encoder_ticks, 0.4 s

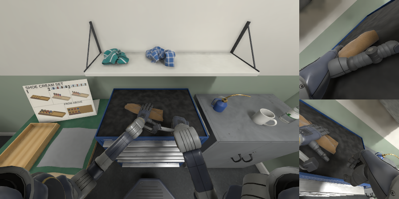R joints -51 1 22 133 -28 -98 33, 381 -131 1036, 12 2 -99, 96 -27 11, 26, tips 15 26 125, 21 67 125, 4 67 125, -13 68 122, -27 70 109. L joints 37 18 -77 90 -14 -41 36, 537 15 914, 38 -10 -92, -87 28 -39, 96, tips 122 -1 32, 26 -143 96, 4 -153 102, -18 -145 97, -40 -123 84. Torso joints 686. Base. Head 0 46. Camera 112 0 1549, 70 0 -72, 0 -100 0
1469,2062,2297,3562,1734,935,2418,26,15,26,125,21,67,125,4,67,125,-13,68,122,-27,70,109,2473,2252,1174,3074,1883,1586,2459,96,122,-1,32,26,-143,96,4,-153,102,-18,-145,97,-40,-123,84,686,0,0,2048,2049,2568

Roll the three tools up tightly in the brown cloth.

1469,2062,2297,3562,1734,934,2418,26,15,26,125,21,67,125,3,67,126,-13,68,122,-27,70,109,2521,2221,1150,3097,1887,1585,2424,96,121,0,32,27,-144,96,4,-153,102,-18,-145,97,-40,-123,85,686,0,0,2048,2050,2568
